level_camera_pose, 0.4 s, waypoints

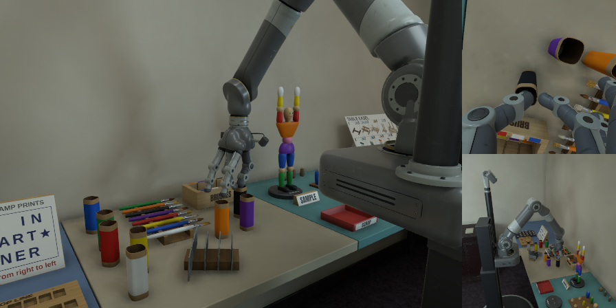R 18 286 971, -3 100 -4, -63 -5 -77, 6, tips 0 -21 175, 30 95 176, 0 9 177, -30 95 176. Base. Camera 403, 0 20 98, 100 0 0
R504572493497600496437495423006t500500500i500500500m500500500r500500500 B500500500

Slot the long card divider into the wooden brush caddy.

R502566486496600497415496448011t500501501i500526484m500507501r500526484
